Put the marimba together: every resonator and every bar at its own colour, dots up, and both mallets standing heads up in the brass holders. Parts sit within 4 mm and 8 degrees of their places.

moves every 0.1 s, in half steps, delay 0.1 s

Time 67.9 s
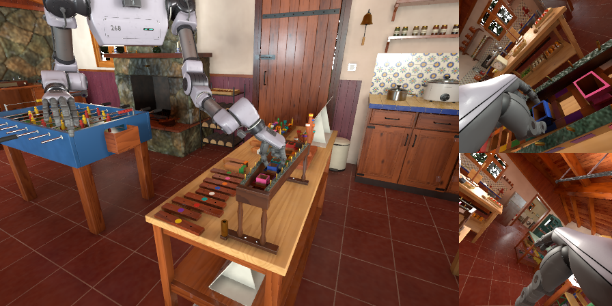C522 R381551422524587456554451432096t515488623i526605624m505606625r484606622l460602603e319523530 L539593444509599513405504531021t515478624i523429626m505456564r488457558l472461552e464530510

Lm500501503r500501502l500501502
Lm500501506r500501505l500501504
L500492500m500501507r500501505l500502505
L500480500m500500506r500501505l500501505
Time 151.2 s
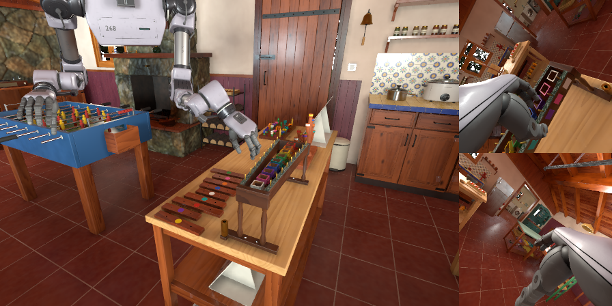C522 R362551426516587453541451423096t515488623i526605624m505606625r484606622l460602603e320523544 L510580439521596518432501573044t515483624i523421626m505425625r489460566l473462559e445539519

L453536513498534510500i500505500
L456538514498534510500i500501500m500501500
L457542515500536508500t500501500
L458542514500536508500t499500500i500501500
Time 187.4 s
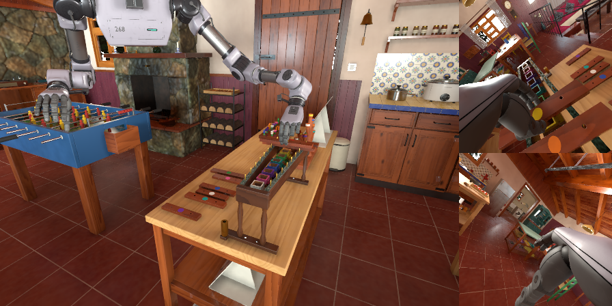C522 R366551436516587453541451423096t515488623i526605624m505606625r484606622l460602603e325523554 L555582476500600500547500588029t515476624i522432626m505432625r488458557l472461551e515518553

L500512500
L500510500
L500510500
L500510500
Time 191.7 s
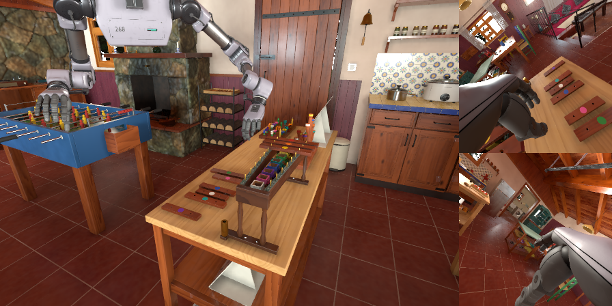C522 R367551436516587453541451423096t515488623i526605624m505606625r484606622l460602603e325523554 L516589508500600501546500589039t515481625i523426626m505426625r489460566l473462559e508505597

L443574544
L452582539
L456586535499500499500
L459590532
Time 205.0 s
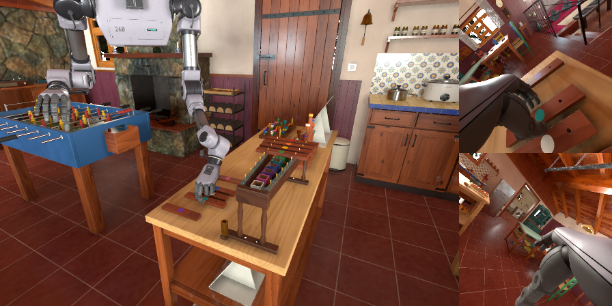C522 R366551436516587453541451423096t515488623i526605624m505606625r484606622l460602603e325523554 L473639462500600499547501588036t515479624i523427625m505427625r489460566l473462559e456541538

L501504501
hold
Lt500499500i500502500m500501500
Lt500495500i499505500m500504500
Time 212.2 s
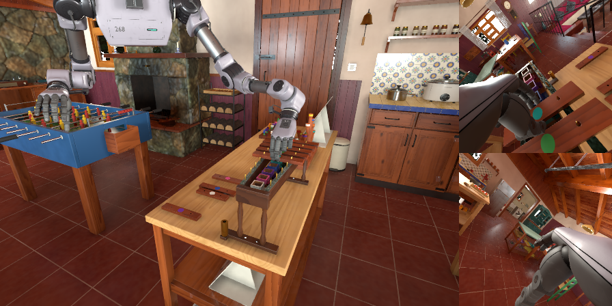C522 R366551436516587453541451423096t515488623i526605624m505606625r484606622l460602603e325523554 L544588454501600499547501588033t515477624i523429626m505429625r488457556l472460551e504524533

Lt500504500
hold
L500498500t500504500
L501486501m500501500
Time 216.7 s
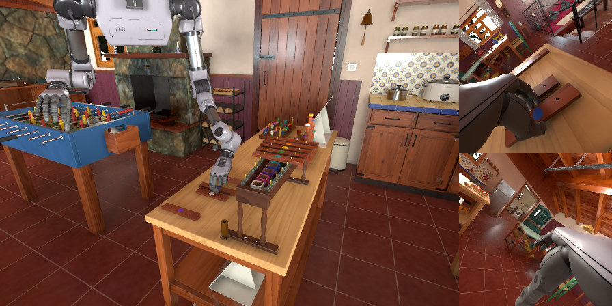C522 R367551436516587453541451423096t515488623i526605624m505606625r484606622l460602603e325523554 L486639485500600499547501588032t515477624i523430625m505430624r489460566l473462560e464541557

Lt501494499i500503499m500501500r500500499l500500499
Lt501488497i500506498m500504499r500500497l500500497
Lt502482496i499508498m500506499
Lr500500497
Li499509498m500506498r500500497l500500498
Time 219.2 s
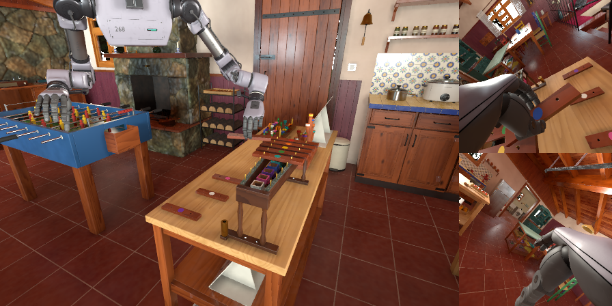C522 R367551436516587453541451423096t515488623i526605624m505606625r484606622l460602603e325523554 L526577484500600500524500597029t515475624i522431625m505431624r488458556l472461551e506517582

L612498501500490500500
L612498501499490499500
L608498499499490499500
L589500500500492500500
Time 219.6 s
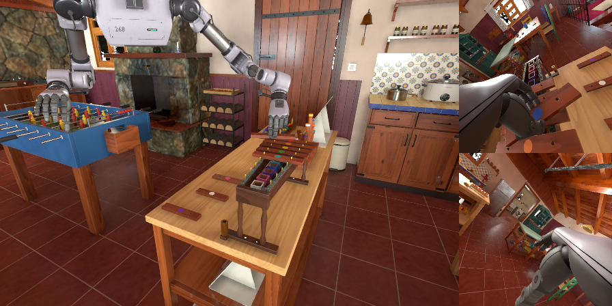C522 R367551436516587453541451423096t515488623i526605624m505606625r484606622l460602603e325523554 L549577484500600500517500599029t515475624i522431625m505431624r488458556l472461551e516511576

L571500500500494500500
L547500501
L528500498500498497500
L513500499
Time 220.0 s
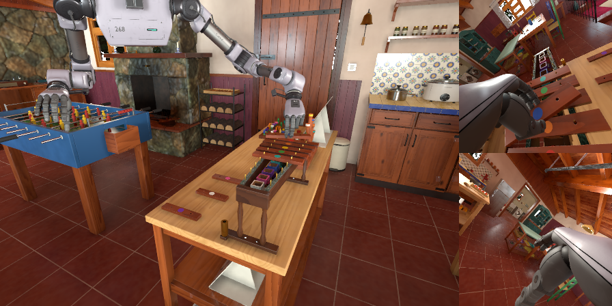C522 R366551436516587453541451423096t515488623i526605624m505606625r484606622l460602603e325523554 L561577484500600500514501599029t515475624i522431625m505431624r488458556l472461551e519511571

hold
hold
hold
B500500498
B498502489
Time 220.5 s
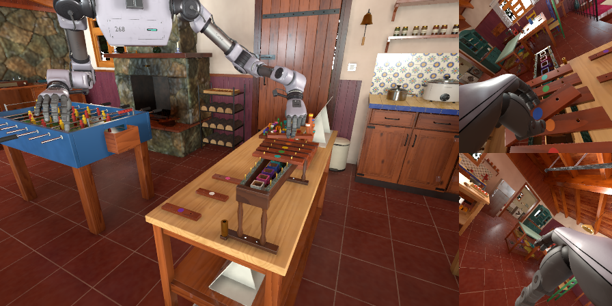C522 R366551436516587453541451423096t515488623i526605624m505606625r484606622l460602603e325523554 L561577484500600500514500599029t515475624i522431625m505431624r488458556l472461551e519511570

B495504474
L500500500 B492507457
B489509443
B488511435
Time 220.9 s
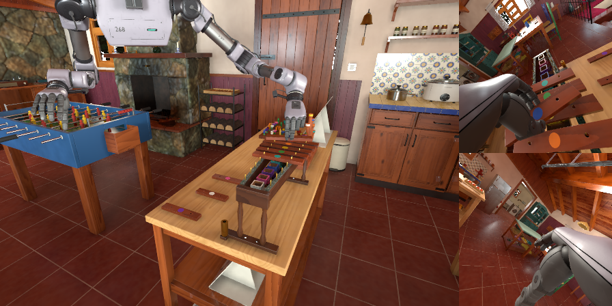C522 R358551442511587452534451420096t515488623i526605624m505606625r484606622l460602603e328523566 L556577472500600500523500597029t515475624i522431625m505431624r488458556l472461551e523511560

B487511433
B488510437
B490509446
B493507458
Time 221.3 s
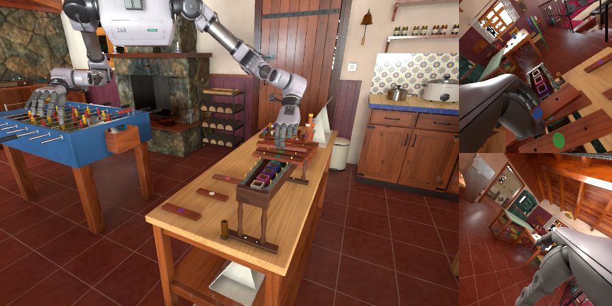C522 R343551459502587450518451415096t515488623i526605624m505606625r484606622l460602603e337523586 L543577450500600500541500591029t515475624i522431625m505431624r488458556l472461551e527511543

B496504475
hold
hold
hold
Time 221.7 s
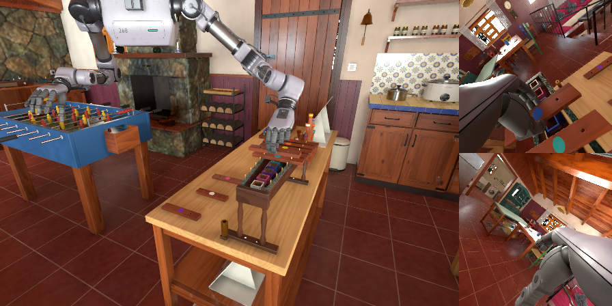C522 R339551465499587450513451414096t515488623i526605624m505606625r484606622l460602603e340523590 L538577443500600500547500588029t515475624i522431625m505431624r488458556l472461551e528511539

hold
hold
hold
L500504500
L500508500
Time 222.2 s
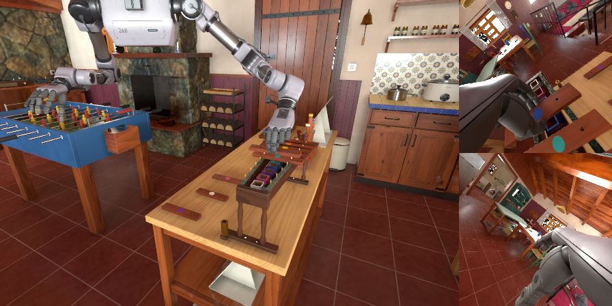C522 R339551464499587450513451414096t515488623i526605624m505606625r484606622l460602603e340523589 L538577443500600500547500588029t515475624i522431625m505431624r488458556l472461551e528511539

L499510499500502500500
L499510499
L500510500
L500510500500502500500
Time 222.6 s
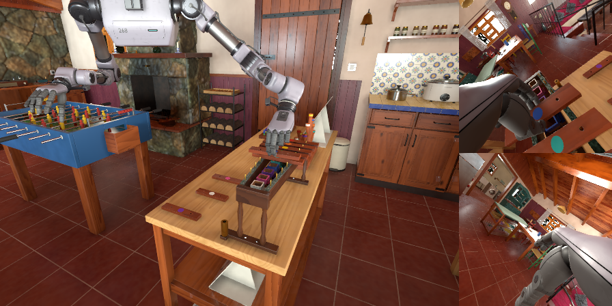C522 R339551464499587450513451414096t515488623i526605624m505606625r484606622l460602603e340523589 L538580443500600500548500588029t515475624i522431625m505431624r488458556l472461551e526512538

L499510499
L499512499
L500512500501502501500
L500512500
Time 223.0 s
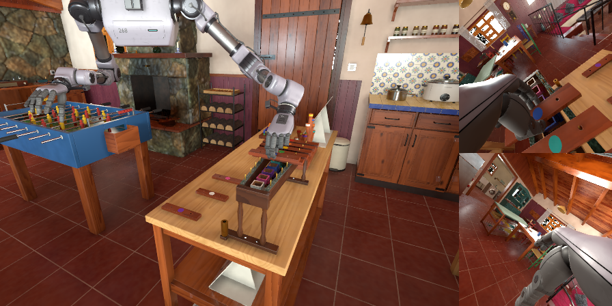C522 R339551464499587450513451414096t515488623i526605624m505606625r484606622l460602603e340523589 L538582443500600500549500587029t515475624i522431625m505431624r488458556l472461551e525514537

L500510500
L500510500
L500510500
L500510500
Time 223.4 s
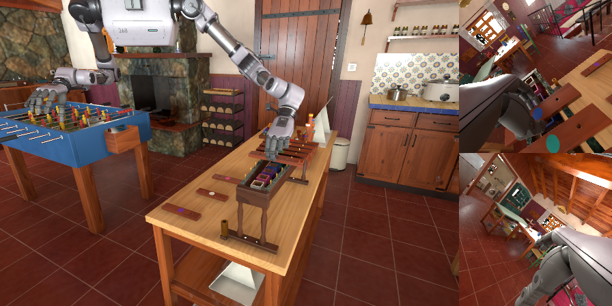C522 R339551464499587450513451414096t515488623i526605624m505606625r484606622l460602603e340523589 L538584443499600500549500587029t515475624i522431625m505431624r488458556l472461551e524515535

L501510501
L500510500
L500512500
L500512500
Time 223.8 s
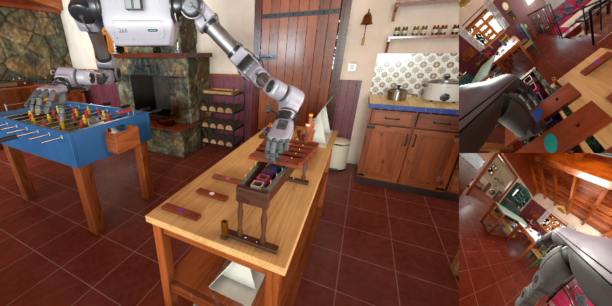C522 R339551464499587450513451414096t515488623i526605624m505606625r484606622l460602603e340523589 L538587443499600500549500587029t515475624i522431625m505431624r488458556l472461551e522516535

L501508499
L501506499
L500506500
hold
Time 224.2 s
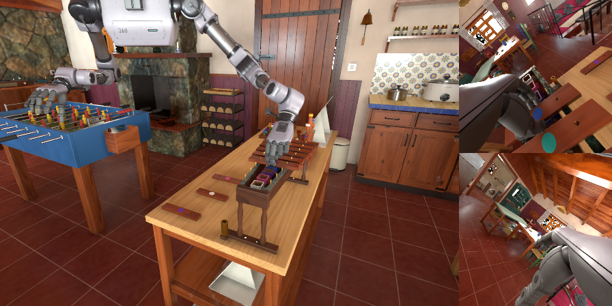C522 R339551464499587450513451414096t515488623i526605624m505606625r484606622l460602603e340523589 L538588443499600500549500587029t515475624i522431625m505431624r488458556l472461551e521517534

hold
L500500500
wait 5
Lt500492498i500504499m500503499r500499500
Lt500499500i500501500m500501500r500500501
Lt500501500i500499500m500499500r500501500
Lr500501500
Lt500501500i500499500m500499500
Li500499500m500499500
Lt500502500i500498500m500498500
hold
L499494501m500499500
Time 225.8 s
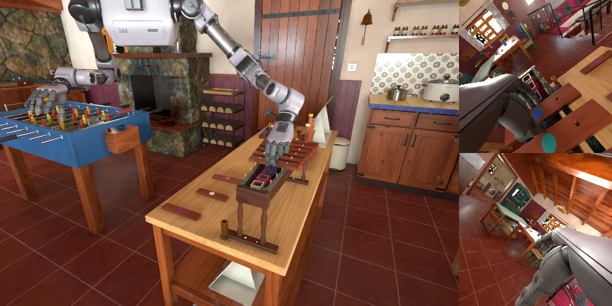C522 R339551464499587450513451414096t515488623i526605624m505606625r484606622l460602603e340523589 L538588443499600500549500587034t515478624i523428625m505428624r488459556l472461551e521517534

L499482501t500502500m500501500
L484468501t500501500
L462454500r500500502l500501502
L432464500i500499500m500499501r500501505l500501504
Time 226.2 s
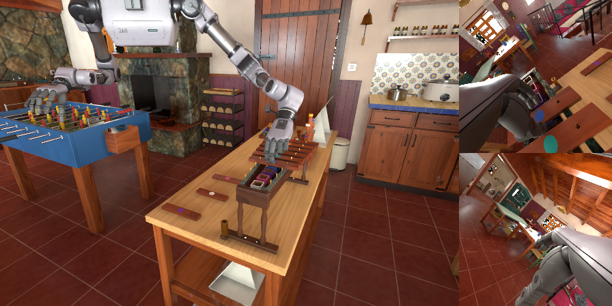C522 R339551464499587450513451414096t515488623i526605624m505606625r484606622l460602603e340523589 L536583443500600500549500587036t515479624i523428625m505429624r488459556l472461551e524515538

L407486499m500498501r500502506l500501506
L392510498500498500500t500501500i500498500m500497501r500501506l500501505
L391520499i500499500r500500505l500501504
L395528501
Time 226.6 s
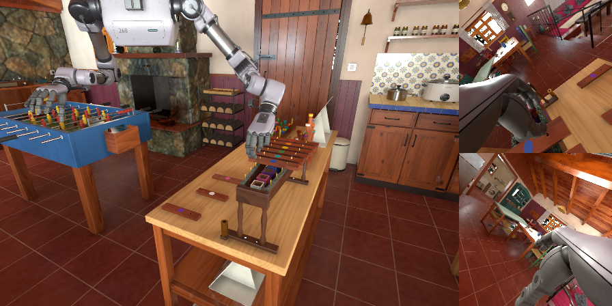C522 R339551464499587450513451414096t515488623i526605624m505606625r484606622l460602603e340523589 L516581443500600500548500587038t515479624i523426625m505427625r489460563l473462557e514524543

L397536500l500500502
L401542498r500500501
L401548498
L407556499
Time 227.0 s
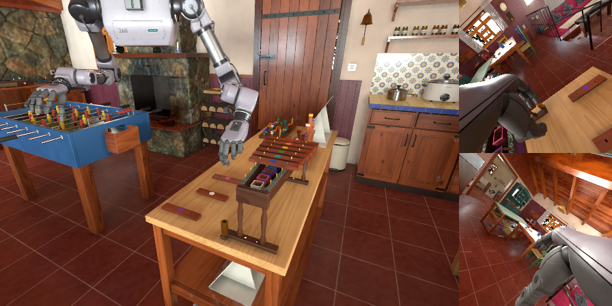C522 R339551464499587450513451414096t515488623i526605624m505606625r484606622l460602603e340523589 L494589443500600500548500588039t515480624i523426625m505426625r489460566l473463559e492536543

L411564500
L411568500500498500500
L414568500
L416568501
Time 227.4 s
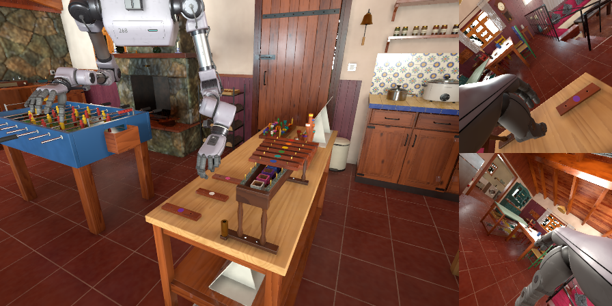C522 R339551464498587450513451414096t515488623i526605624m505606625r484606622l460602603e340523589 L475603443500600500548500588039t515480624i523426625m505426625r489460566l473463560e471541541

L418568499
L421568499
L426568500
L446562500
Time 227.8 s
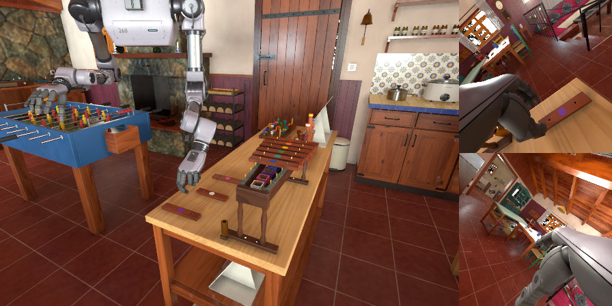C522 R339551464499587450513451414096t515488623i526605624m505606625r484606622l460602603e340523589 L456620444500600501548500588039t515480624i523426625m505426625r489460566l473463560e456541536

L470554500499498499500
L489544502
L496526501
L500512500
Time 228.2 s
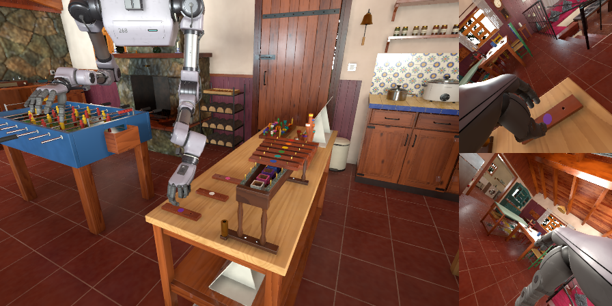C522 R339551464499587450513451414096t515488623i526605624m505606625r484606622l460602603e340523589 L451629444500600500547500588039t515480624i523426625m505426625r489460566l473463560e454541533

hold
hold
L500500500
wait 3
L500512500
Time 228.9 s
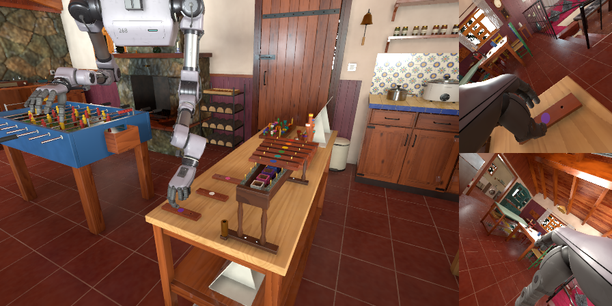C522 R339551464499587450513451414096t515488623i526605624m505606625r484606622l460602603e340523589 L451630444500600500547500588039t515480624i523426625m505426625r489460566l473463560e454541532

L500524500
L503534500
L503538500
L501534501500502500500
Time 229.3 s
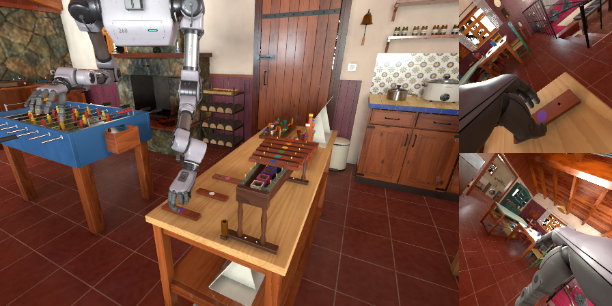C522 R339551464499587450513451414096t515488623i526605624m505606625r484606622l460602603e340523589 L452637444500600500547500588039t515480624i523426625m505426625r489460566l473463560e455540528

L500522500
L500510500500500500500
hold
hold
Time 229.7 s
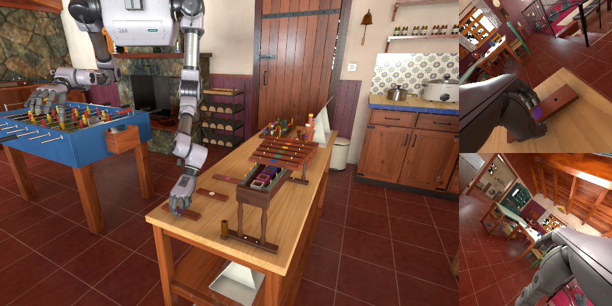C522 R339551464499587450513451414096t515488623i526605624m505606625r484606622l460602603e340523589 L452640444500600500547500588039t515480624i523426625m505426625r489460566l473463560e456540525

L500502500t500499500i500502500m500502500
Lt500496500i500505500m500505500
Lm500505500
Lt500496500i500505500m500505500
Lt500501500i500505500m500505500
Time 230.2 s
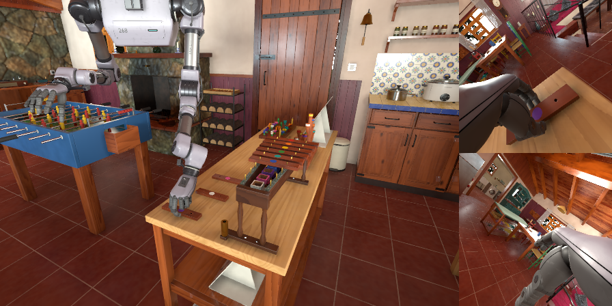C522 R339551464499587450513451414096t515488623i526605624m505606625r484606622l460602603e340523589 L452640444500600500547500588032t515477624i522430626m505431626r489460566l473463560e456540525

Lt501497499i500502499m500502499
Lt501490498i500504499m500504498r500500498l500500498
Lt502482496i500505498m500505497r500500497
Lt501482496i499507498m500506497l500500497
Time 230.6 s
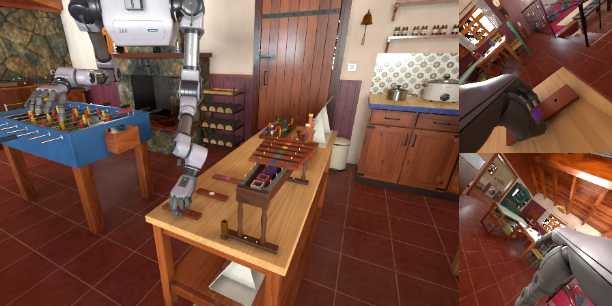C522 R339551464499587450513451414096t515488623i526605624m505606625r484606622l460602603e340523589 L452640444500600500547500588030t515476624i522431625m505432625r489460564l473462558e456540525

Li499508498m500508497r500500497
Lr500500497l500500498
Lm500508498l500500498
Lr500500497l500500498
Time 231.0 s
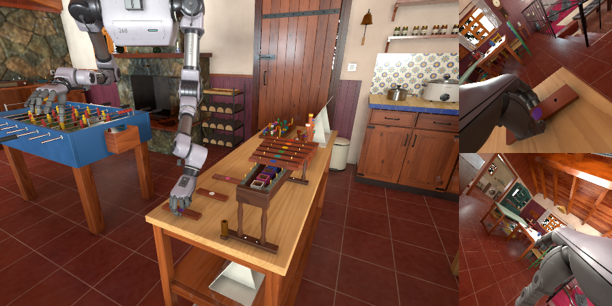C522 R339551464499587450513451414096t515488623i526605624m505606625r484606622l460602603e340523589 L452640444500600500547500588029t514476624i522431625m505431625r489460560l473462555e456540525

hold
Lr500499497l500499498
hold
L497500500
Lr500499498l500499498
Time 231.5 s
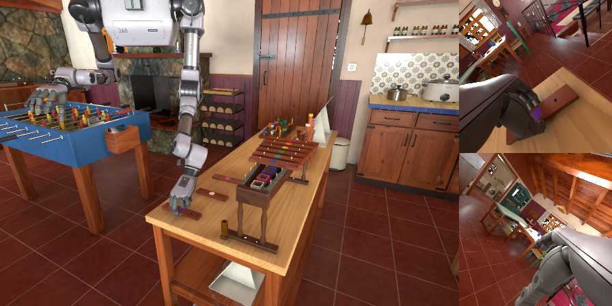C522 R339551464499587450513451414096t515488623i526605624m505606625r484606622l460602603e340523589 L451640444500600500547500588029t514476624i522431625m505431625r488459557l473462553e455540525

hold
hold
L501488499
L501472499r500499500l500499499
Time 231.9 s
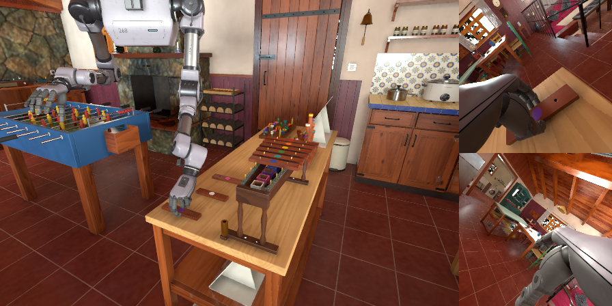C522 R339551464499587450513451414096t515488623i526605624m505606625r484606622l460602603e340523589 L451639443500600500547500588029t514476624i522431625m505431625r488458556l472461551e455540525

L508450500
L516428499
L529412496
L538408495
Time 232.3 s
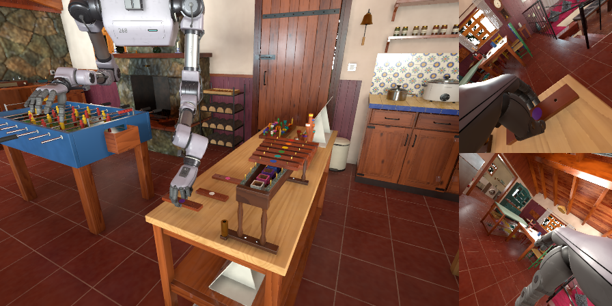C522 R339551464499587450513451414096t515488623i526605624m505606625r484606622l460602603e340523589 L455625443500600500547500588029t514476624i522431625m505431625r488457556l472460551e456541534

L544404492
L544406495
L546406494
L550410492
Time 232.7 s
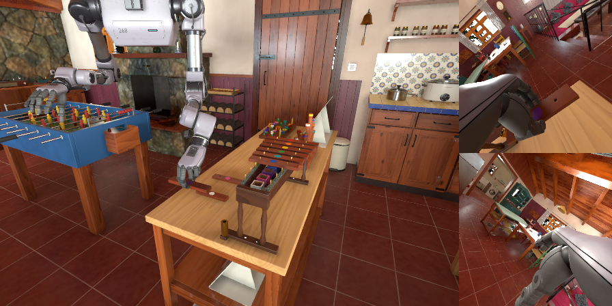C522 R339551464499587450513451414096t515488623i526605624m505606625r484606622l460602603e340523589 L464605442500600500547500588029t514476624i522431625m505431625r488457556l472460551e462542540

L558412490
L566420489
L576428488
L584438488
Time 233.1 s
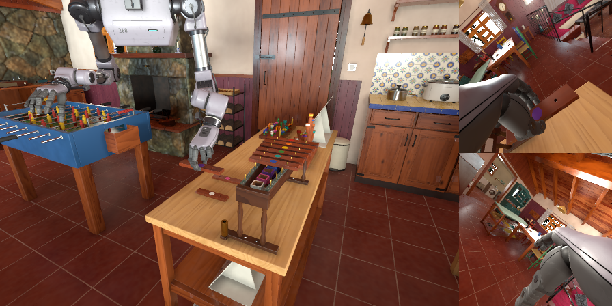C522 R339551464499587450513451414096t515488623i526605624m505606625r484606622l460602603e340523589 L478587440500600500547500588029t514476624i522431625m505431625r488457556l472460551e478540539

L590454488
L597464487
L603476485
L604488486
